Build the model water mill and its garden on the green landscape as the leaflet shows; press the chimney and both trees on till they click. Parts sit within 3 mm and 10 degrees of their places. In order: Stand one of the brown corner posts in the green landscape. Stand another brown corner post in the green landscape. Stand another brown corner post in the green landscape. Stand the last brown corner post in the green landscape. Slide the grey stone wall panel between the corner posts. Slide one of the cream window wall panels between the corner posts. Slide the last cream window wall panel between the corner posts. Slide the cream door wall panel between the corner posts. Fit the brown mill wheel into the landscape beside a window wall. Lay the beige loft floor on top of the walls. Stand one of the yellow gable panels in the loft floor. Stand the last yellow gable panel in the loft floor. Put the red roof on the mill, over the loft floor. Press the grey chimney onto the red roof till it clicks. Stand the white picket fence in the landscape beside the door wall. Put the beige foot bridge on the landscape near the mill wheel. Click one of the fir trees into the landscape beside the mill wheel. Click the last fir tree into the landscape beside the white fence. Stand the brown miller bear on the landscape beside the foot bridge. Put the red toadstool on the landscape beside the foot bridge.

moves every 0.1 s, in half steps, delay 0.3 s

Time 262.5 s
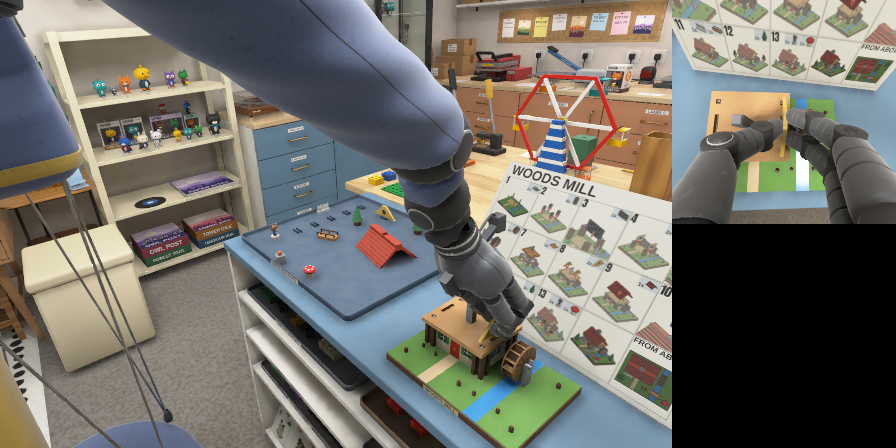C525 R556605383543587524554496416000t500490676i515511678m485511678e455466294

hold
R500498502
R500498504
hold
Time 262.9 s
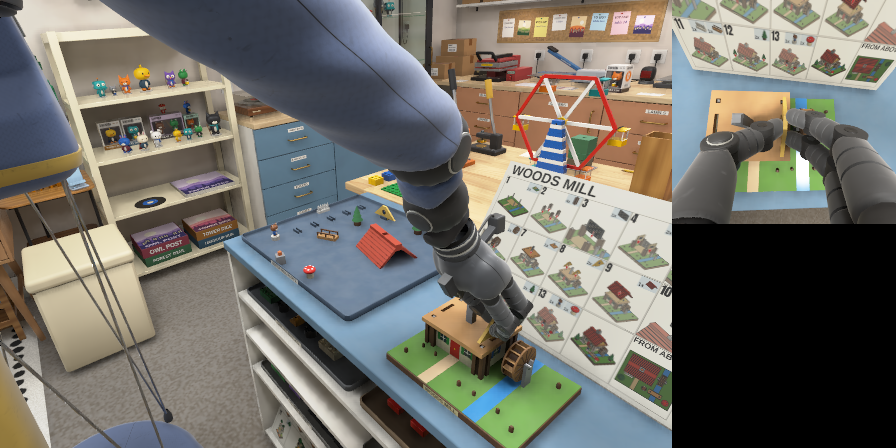C525 R555605382543587524554496416000t500490676i515511678m485511678e455466294

hold
hold
R496496498500498500500e525500518
R496496498500496498500e532486524
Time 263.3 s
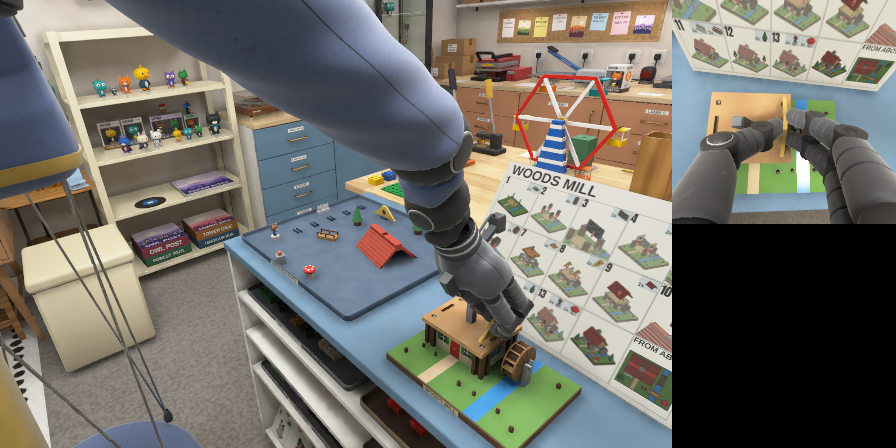C525 R556605383543587524554496416000t500490676i515511678m485511678e455466294

Re534476526
R494502502500496498500e540480531
R496502502500496496500e534488526
R496504502e532502524
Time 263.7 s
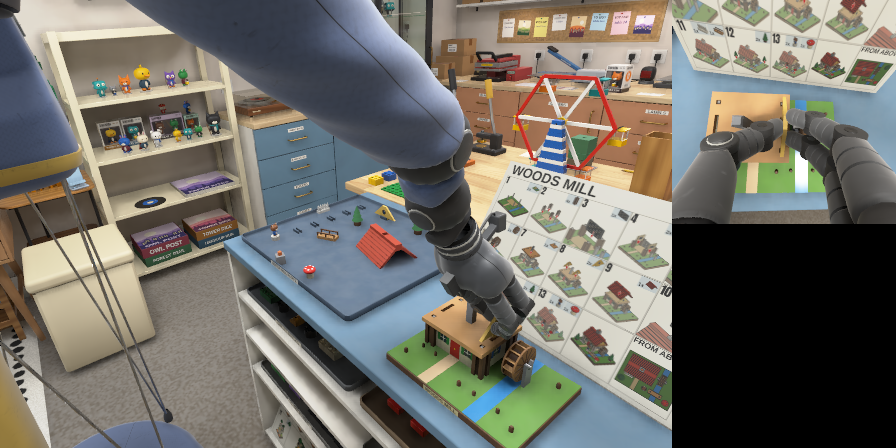C525 R556604383544586525555496417000t500490676i515511678m485511678e456463295

R496508502
R496508500500500500500
R496510500
R496498500
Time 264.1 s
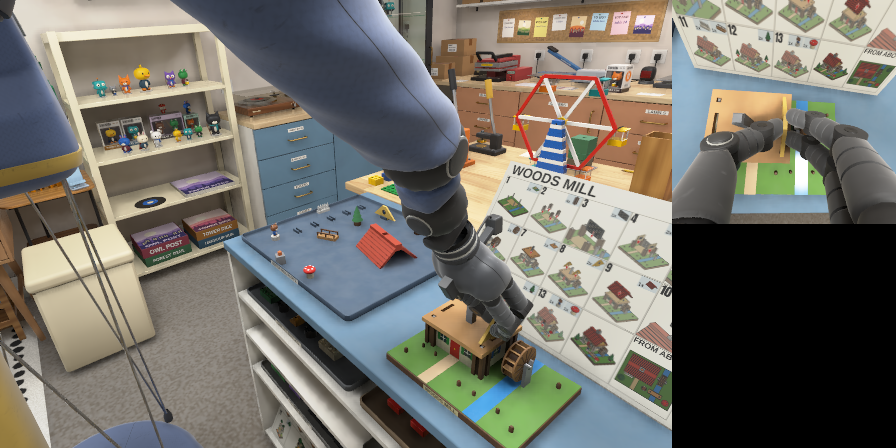C525 R556605383545586526557495418000t500490676i515511678m485511678e459458297

hold
hold
hold
hold
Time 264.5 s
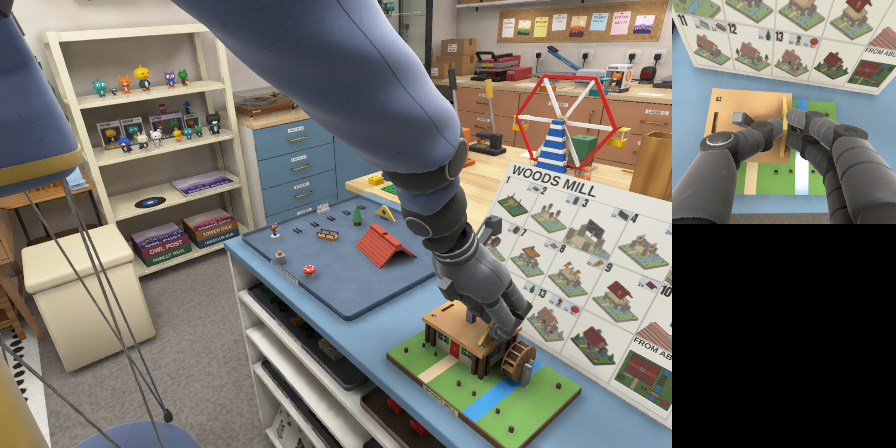C525 R556606383544586526557495418000t500490676i515511678m485511678e459458298

hold
R496492500
R496488500
R496490500
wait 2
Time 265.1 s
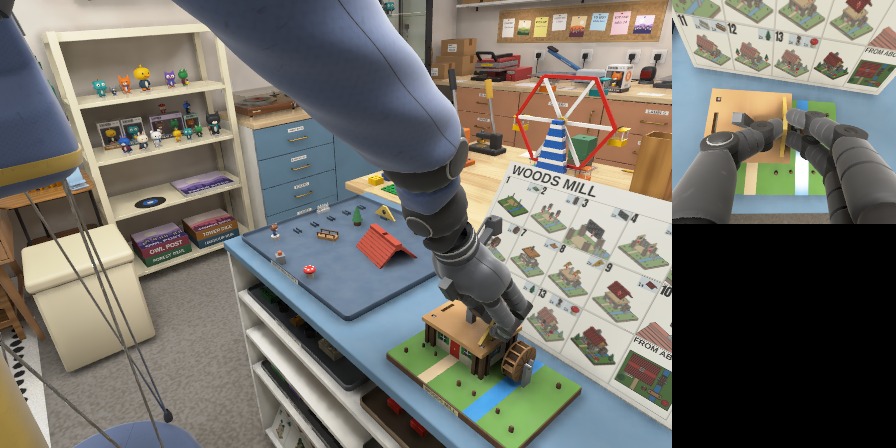C525 R556606383544586526557495418000t500490676i515511678m485511678e459458298

R498498500
hold
R498498500498500500500
R498500500
R498504500
R498506500
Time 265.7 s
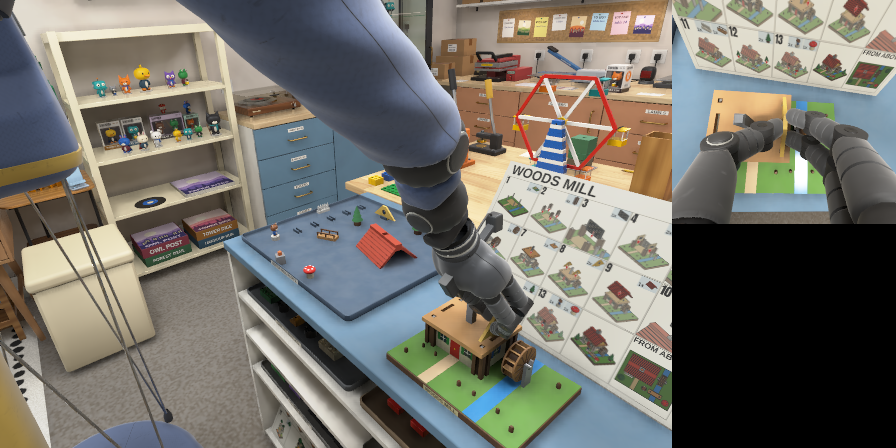C525 R556604383544586526557495418000t500490676i515511678m485511678e459458297

R496508500
R496510500
R496510500
R496510500
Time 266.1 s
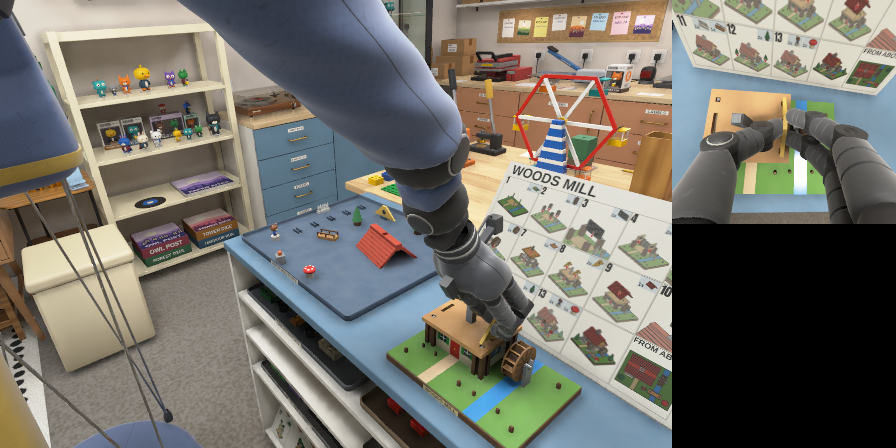C525 R556605383544586525557494418000t500490676i515511678m485511678e459458298

R498508500
R496498500
hold
R498498500
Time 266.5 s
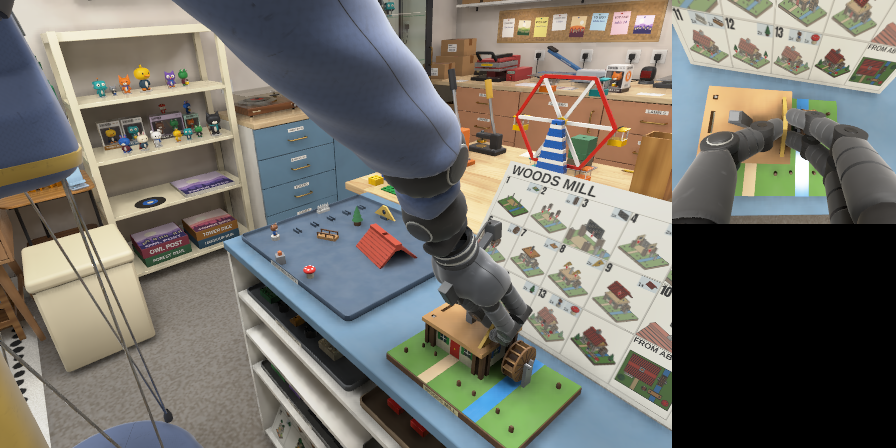C525 R556608383544586525557494418000t500490676i515511678m485511678e461459298

R498498500
hold
hold
Rt500517491
Rt500509496i500493497m500492496
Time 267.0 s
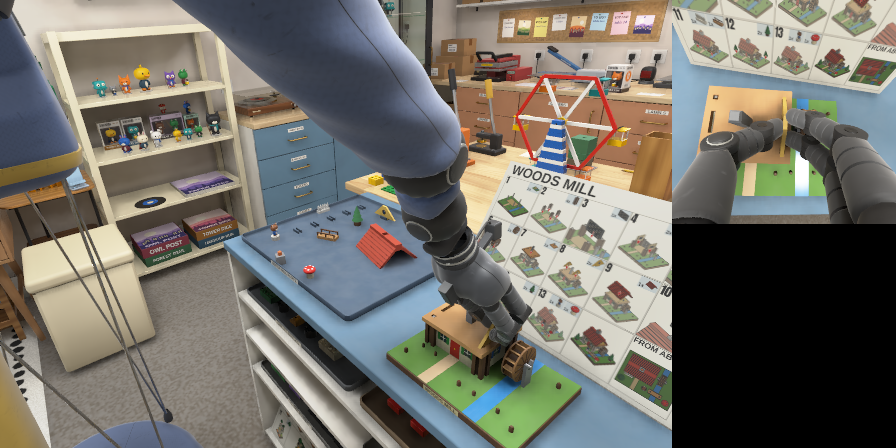C525 R556607383544586525557494418000t500490676i515511678m485511678e461458299

Rt500499500i500501500m500501500
Rt500499500i500502500m500502500
Rt500497500i500503500m500503500
Rt500497500i500503500m500503500
Rt500496500i500503500m500503500
Ri500501500
Rt500497500i500501500
R498482500
R498458500
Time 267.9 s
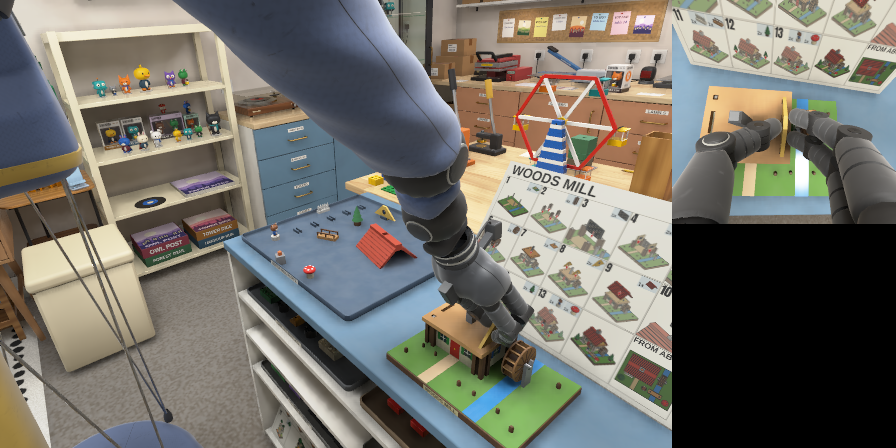C525 R556607383544586525557494418007t500486676i515515678m485515678e461458299

R495432512500504500500
R490414531500510500500
R486422559500516500500
R480446591500520500500
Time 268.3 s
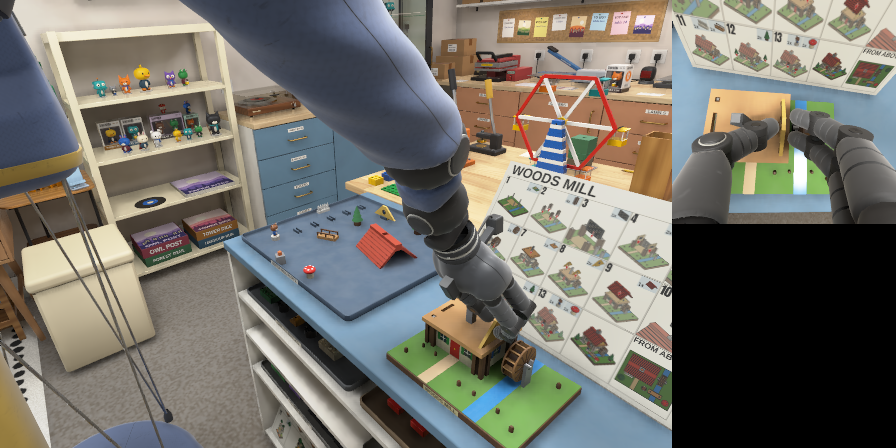C525 R556605383544586525557494418011t500482677i515516678m485516678e459457297

R479472611500522502500
R478488619500524502500
R476496619500526500500
R474498619500528500500
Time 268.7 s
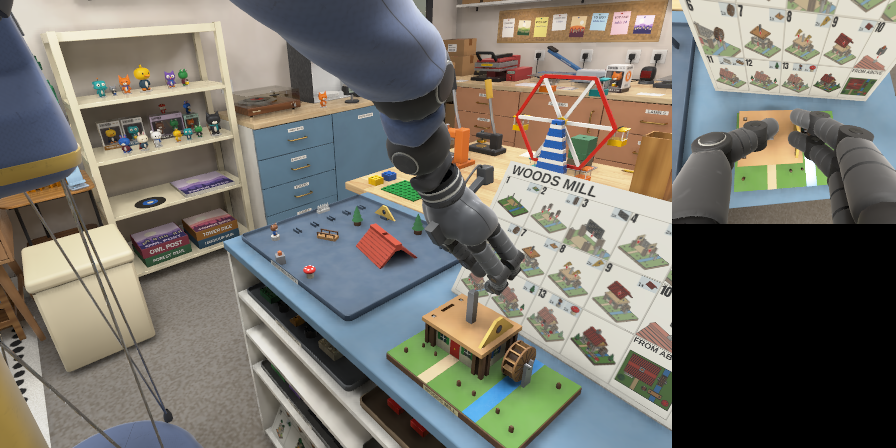C525 R554590391547586522550495414012t500482676i515516678m485516678e459456297

R472500618500530500500
R474500621498532500500
R474502619498532500500
R476500615498532500500e597568643
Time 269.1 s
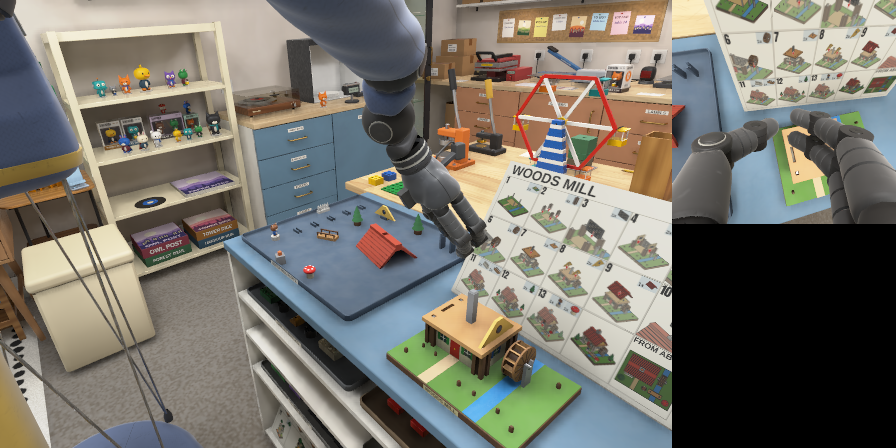C525 R550587418549586513532496405012t500482677i515517678m485516678e475467310

R478500597498528500500
R484498567498520500500
R485500541498512500500
R488498531498510500500
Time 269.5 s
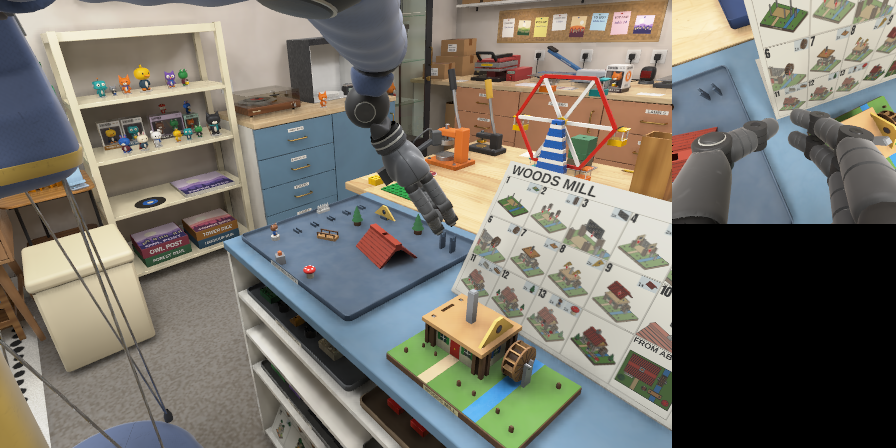C525 R545588441551586503510497401012t500482677i515517678m485516678e494481335

R490498533498510500500
R490500533498510500500
R490502535500510500500e521498549
R488502535500510500500e525476554
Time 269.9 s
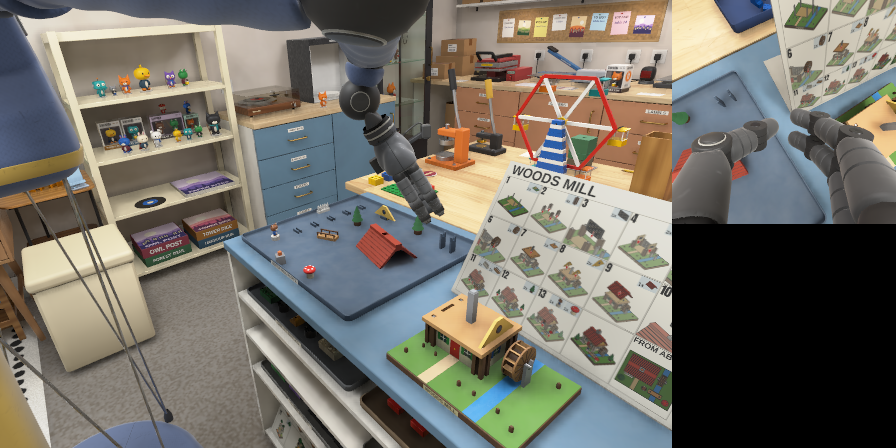C525 R543588452551586497500497400012t500482677i515517678m485516678e502486351

R490496533498510500500e526464560
R488496535498510500500e524466568
R490496535498512500500e524462568
R490498533498512500500e519466569
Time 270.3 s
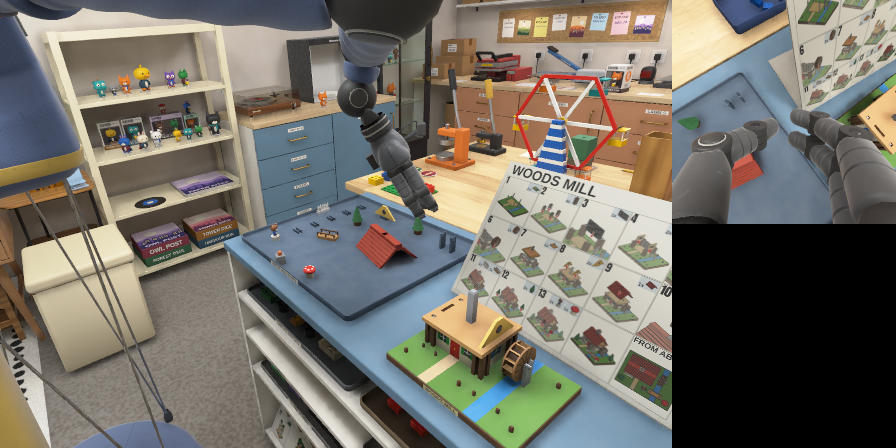C525 R542589458550586494493497400012t500482677i515517678m485516678e507485362

R488498535498512500500e520470563
R487498543500512500500e515472573
R484498561500518500500e519460605
R480498583500524500500e517454641
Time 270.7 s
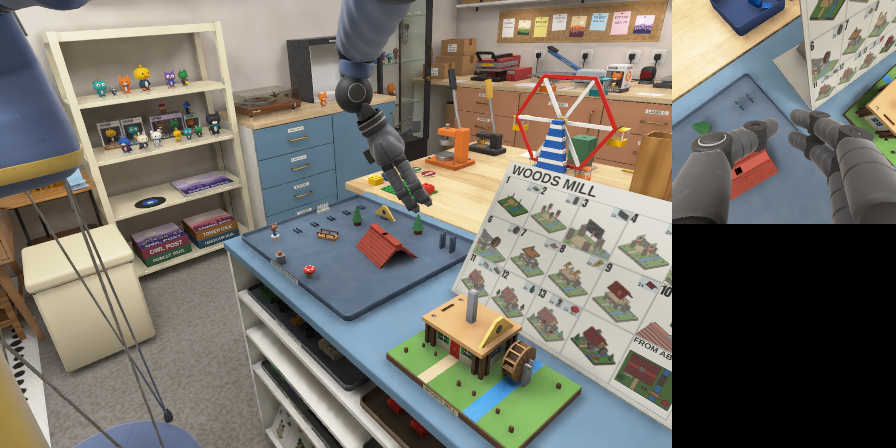C525 R541588467550586490485497401012t500482677i515517678m485516678e512476377

R477496601500528500500e509456661
R475500603500530500500e500470656
R477498605502530500500e490474652
R477498607500530500500e480478653
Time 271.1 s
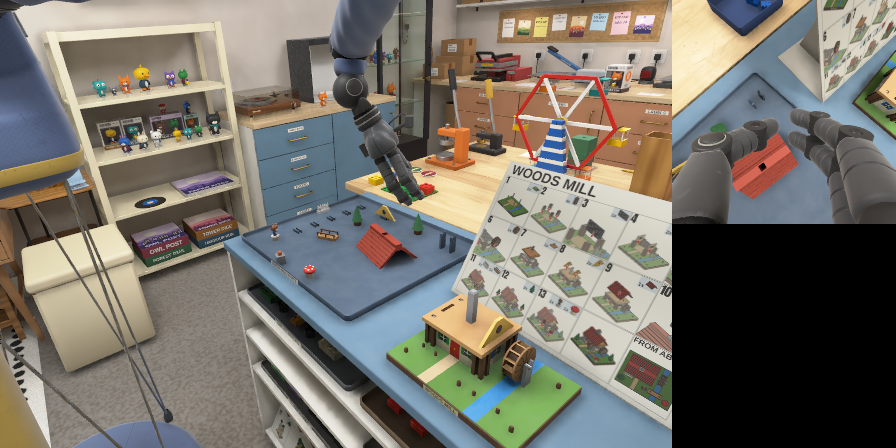C525 R539589476548586485475498403012t500482677i515517678m485516678e516466400

R475500613502530500500e472490650
R474498617502530500500e464498648
R474502617502528500500e459508642
R474508615502528500500e453520635
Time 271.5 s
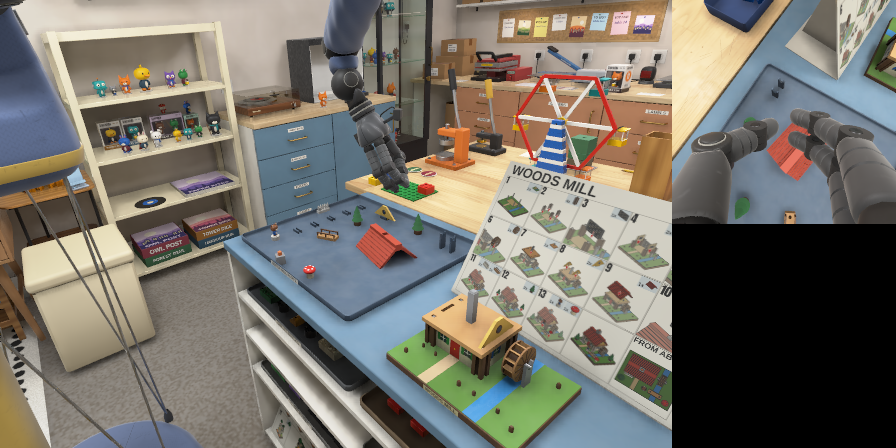C525 R534589500543586474452498412012t500482677i515517678m485516678e514458434

R477516611502526498500e447532631
R477528609502524498500e444548623
R480548591502522498500e440558616
R486572553502520498500e446552595
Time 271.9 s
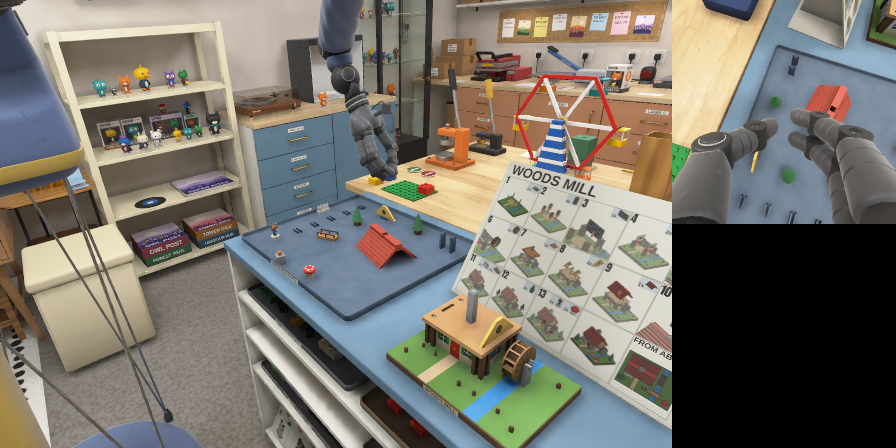C525 R530590524537587466435498424012t500482677i515517678m485516678e505456464

R492578524502514498500e460556565
R496566506502508500500e478560537
R498544498502506500500e489554517
R498518496e495536510
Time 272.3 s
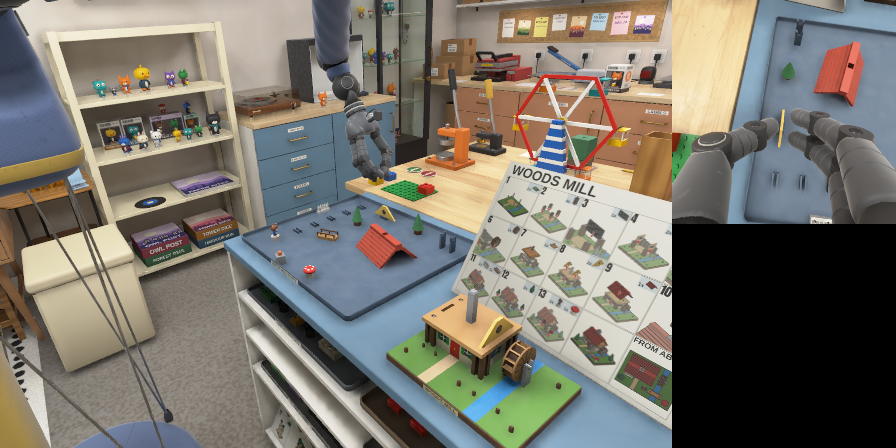C525 R526600543531586460422499437012t500482677i515517678m485516678e493463488

Re500532504
hold
hold
R500516494t500496500i500504500m500504500
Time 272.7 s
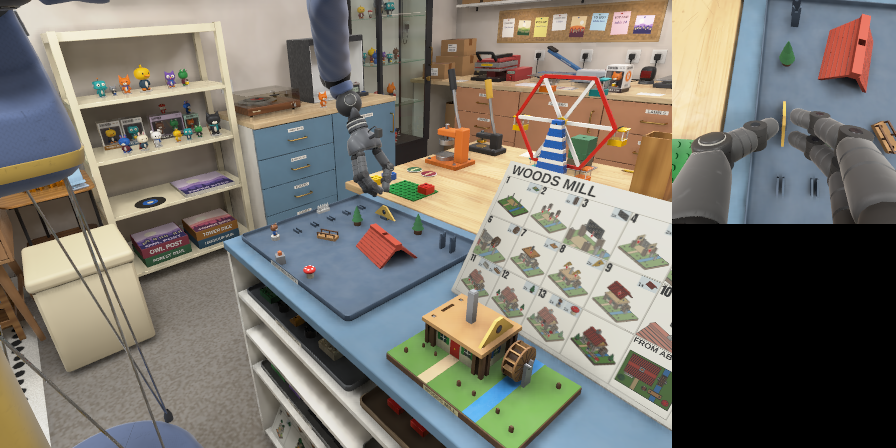C525 R526611543529587459419499441012t500482677i515517678m485516678e490469492

R503534490
R503550488
R503554490500498498500m500502500
R500548494
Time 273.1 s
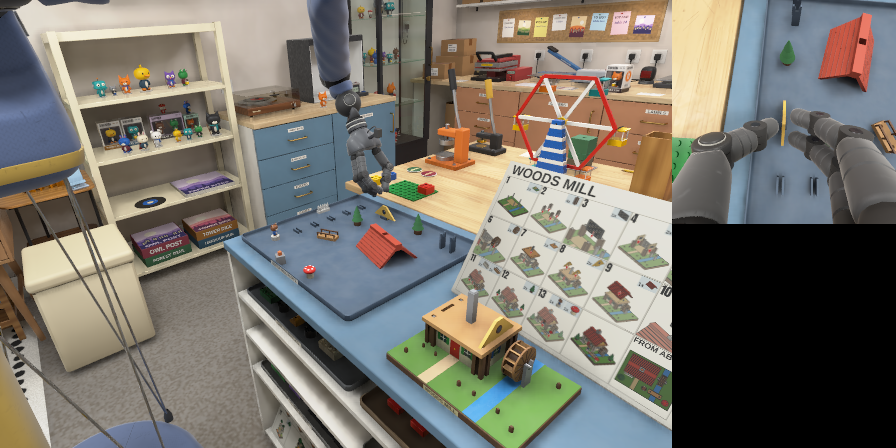C525 R526611543529587459419499441013t500481677i515517678m485517678e491470492

R496534498
R496516500
R496504500
hold
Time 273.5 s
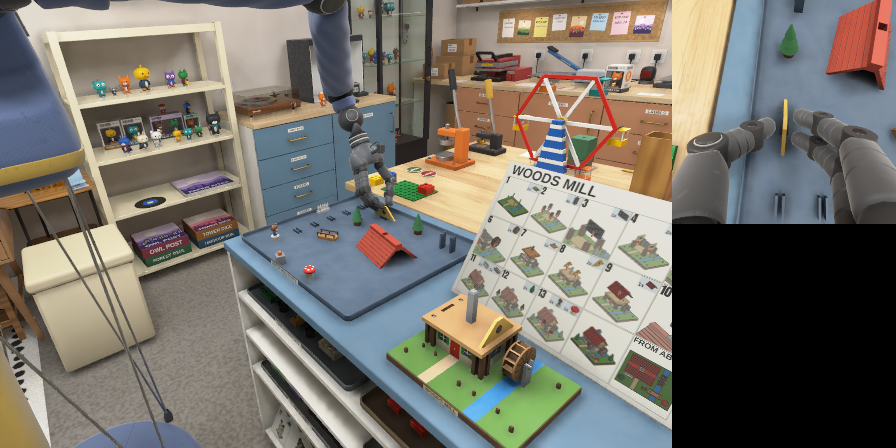C525 R528622541530586459420499440020t500478677i515520678m485520678e490478493

hold
hold
hold
hold
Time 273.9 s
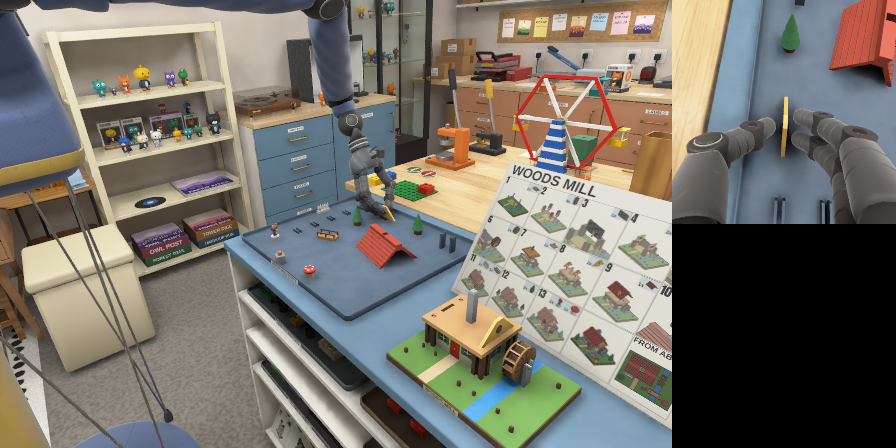C525 R528624541530586460420500440020t500478677i515520678m485521678e490479493

R494498498
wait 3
Rt500505500i500495500m500495500
hold
Rt500505500i500495500m500495500
Rt500505500i500495500m500495500
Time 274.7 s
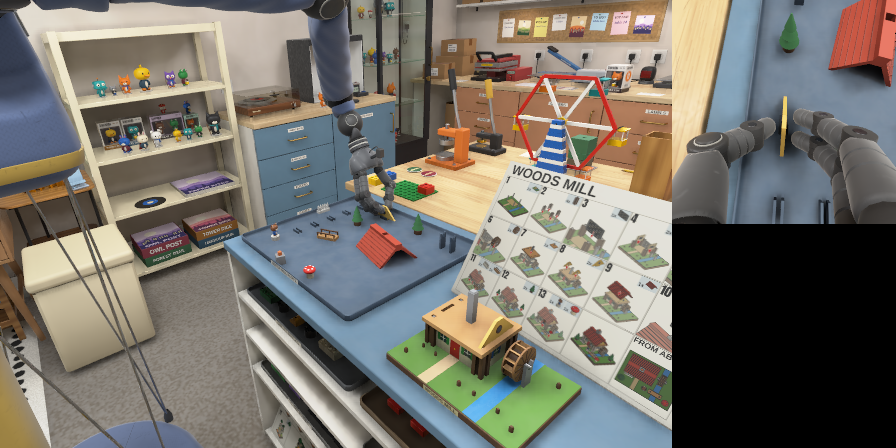C525 R527624541530586460420500440020t500478677i515520678m485521678e490479493

Rt500505500i500495500m500495500
Rt500505500i500495500m500495500
Rt500505500i500494500m500494500
Rt500501500i500499500m500499500
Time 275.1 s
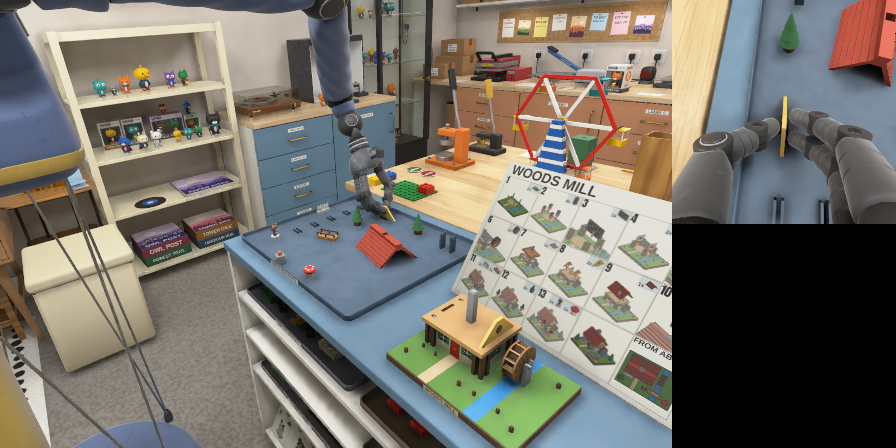C525 R527624541530586460420500440009t500484677i515515678m485515678e490479493

Rt500508496i500494497m500494497
Rt500516492i500488494m500488494
Rt500521489i500484492m500484492
hold
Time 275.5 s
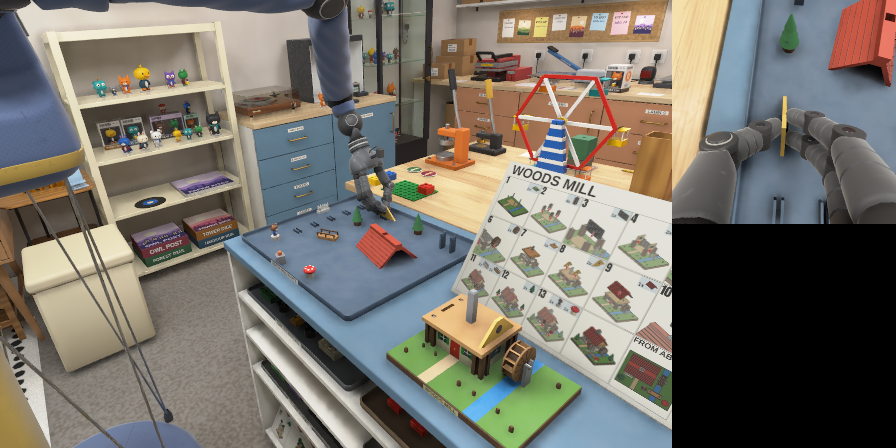C525 R527624541530586460420500440002t500487677i515511679m485512679e490479493

Ri500484493m500484493
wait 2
R496476500500502500500
R496450496500504500500e502484498
R499422486500512500500e509466487
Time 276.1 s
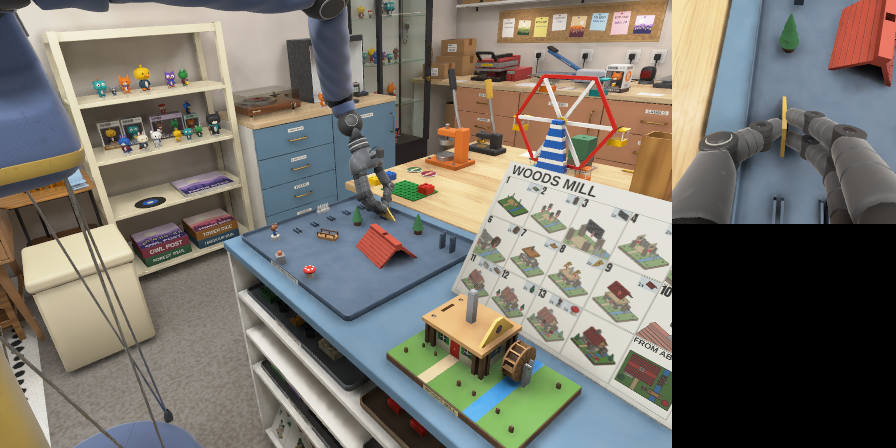C525 R527624541530586460420500440000t500489676i515510678m485510678e490479493

R502410468500520500500
R508416442500526502500
R510438414498530502500
R513458401498532502500e527466450
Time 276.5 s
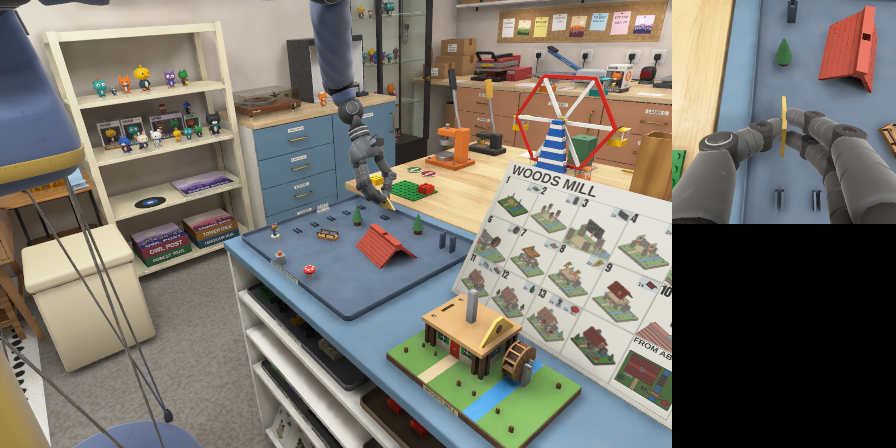C525 R528613539528587458417500445000t500489676i515510678m485510678e492472490

R511476392498536502500e525474450
R511486392498538502500e526482446
R513494389498538502500e530500436
R515500391500538502500e531512432
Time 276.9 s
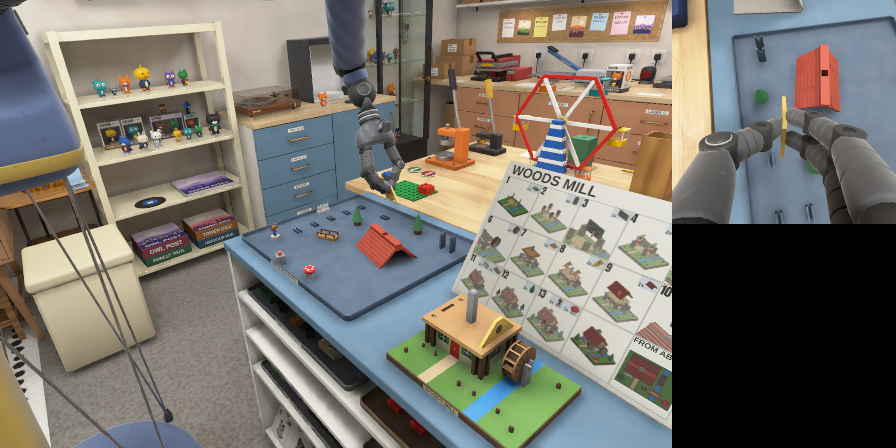C525 R530602525520587455408500460000t500489676i515510678m485510678e500461477

R513502391500538502500e533526422
R513498395500538502500e531530420
R511498396498538502500e527530422
R511500398498540502500e523530423
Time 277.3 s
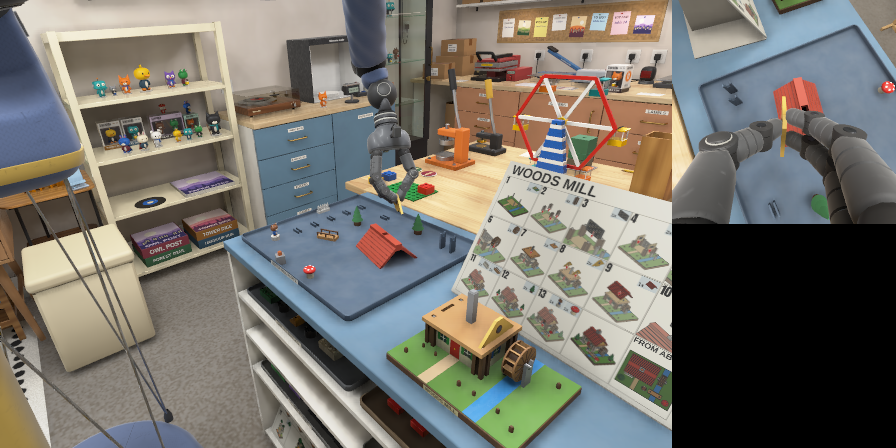C525 R533600499504587451401499489000t500489676i515510678m485510678e506455461

R511500400500540502500e519528425
R513498401500538502500e517528421
R511498398500536502500e516532417
R511498396500538502500e511528419
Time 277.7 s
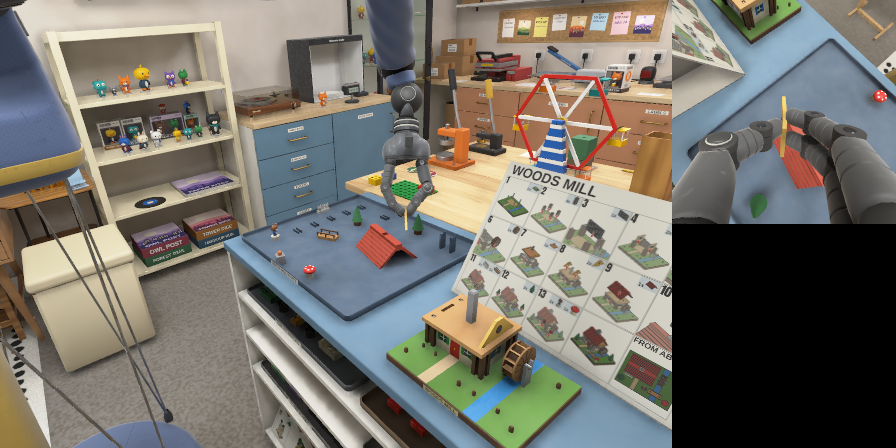C525 R536600478490587452402498517000t500489676i515510678m485510678e513456441

R511500392500538502500
R513498393500538500500
R513498391500536500500
R511500389500536502500
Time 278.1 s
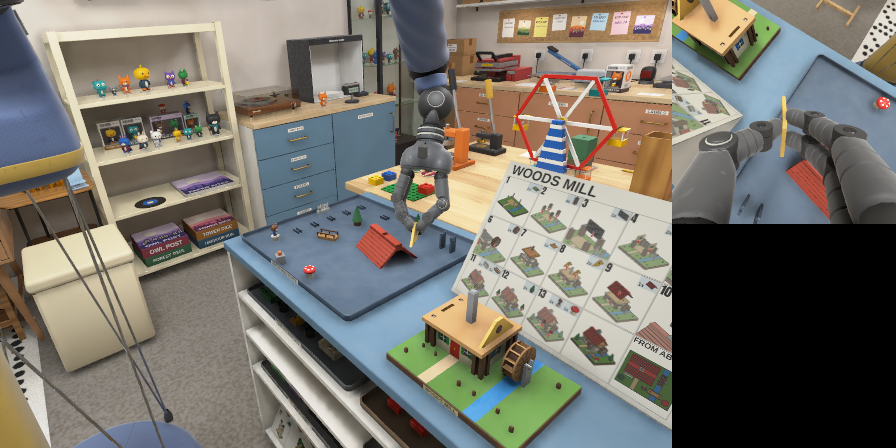C525 R539600456476587457410497544000t500489676i515510678m485510678e516457418

R509500388500534502500e495524429
R511500389500532500500
R511500391500530500500
R511502396500526500500
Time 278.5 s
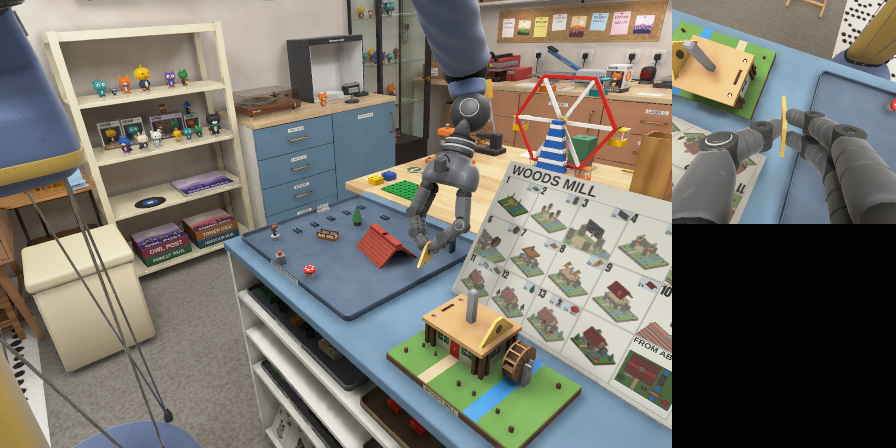C525 R542600436466587464423496563000t500489676i515510678m485510678e515460394

R508506410498520500500
R504514442498512500500
R500522472498506500500
R497518492
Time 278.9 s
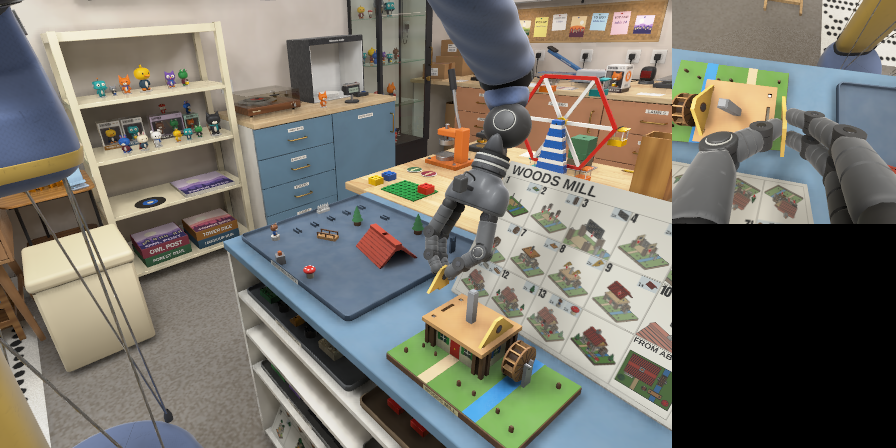C525 R545601411458587474440495580000t500489676i515510678m485510678e512462374

R496506500500502500500
R496498500
hold
R494500498
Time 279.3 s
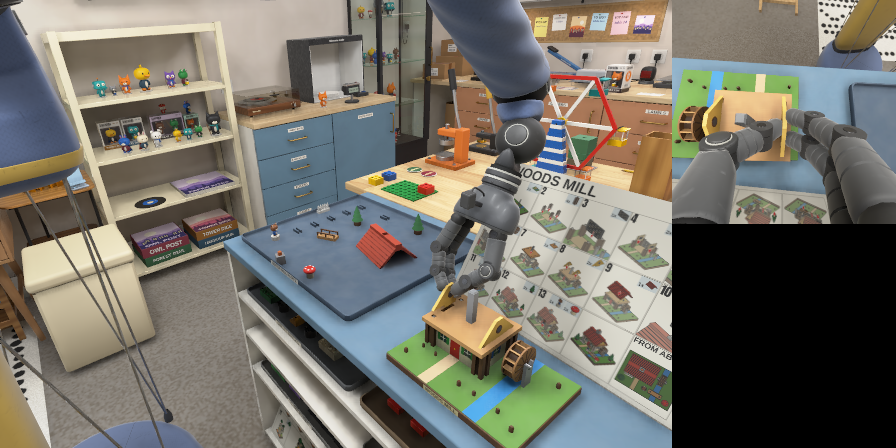C525 R545605406457587475443496582000t500489676i515510678m485510678e510464369

R494502500
R494506502498502502500
R496508502
R496508502e515516549
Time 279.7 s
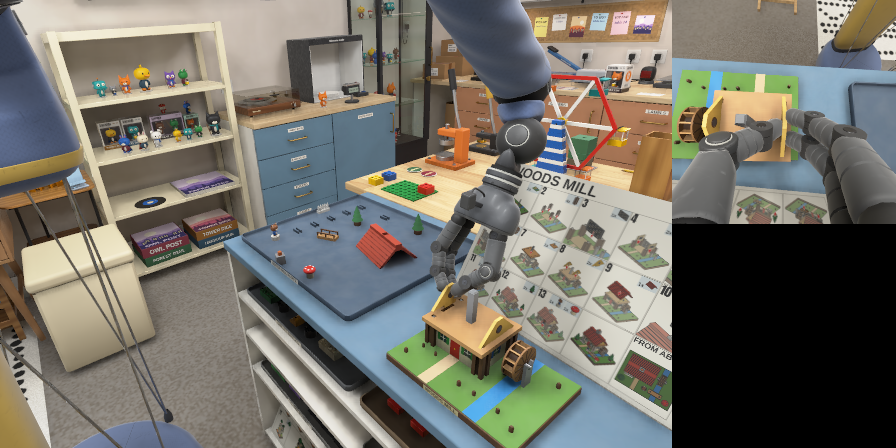C525 R545605405457587475444495583000t500489676i515510678m485510678e510465369

R494508500
R494506500
R494498500
hold
